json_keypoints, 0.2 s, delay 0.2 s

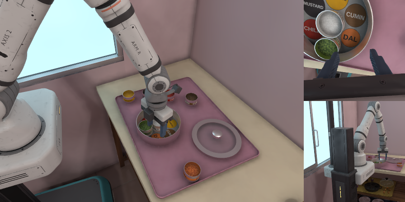R 501 -65 94, -1 0 -100, 38 -92 0, 59. Base. Camera 340 -521 680, 22 70 -68, 95 -32 -2
{"arm": {"points": [501.5, -65.8, 213.8, 485.5, -28.9, 94.0, 515.8, -102.0, 93.6]}, "base": [0.0, 0.0, 0.000]}

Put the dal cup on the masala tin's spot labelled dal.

{"arm": {"points": [538.7, -159.5, 214.8, 511.4, -120.0, 95.3, 563.7, -197.9, 94.4]}, "base": [-0.1, 0.0, 0.000]}
